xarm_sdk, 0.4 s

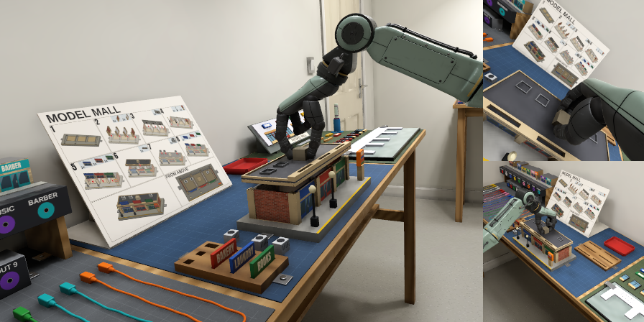R 587 -117 123, 0 0 -100, 94 -34 0, 25, tips 20 35 149, 31 79 150, 8 79 149, -13 52 68. Base. Camera 523 670 281, 24 -95 -21, -97 -23 -10
arm.set_servo_cartesian([586.6, -116.7, 122.9, -179.9, 0.1, 70.0])
arm.set_gripper_position(184)
arm.move_thumb(19.7, 34.8, 148.8)
arm.move_index(30.7, 78.8, 150.0)
arm.move_middle(8.2, 78.9, 149.5)
arm.move_ring(-13.4, 51.9, 67.6)
base.move(0.0, 0.0, 0.0)

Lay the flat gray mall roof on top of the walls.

arm.set_servo_cartesian([585.1, -116.9, 114.5, -179.4, -0.4, 70.5])
arm.set_gripper_position(74)
arm.move_thumb(21.4, 50.5, 144.9)
arm.move_index(29.7, 71.2, 148.1)
arm.move_middle(8.1, 73.0, 147.8)
arm.move_ring(-13.4, 52.0, 67.6)
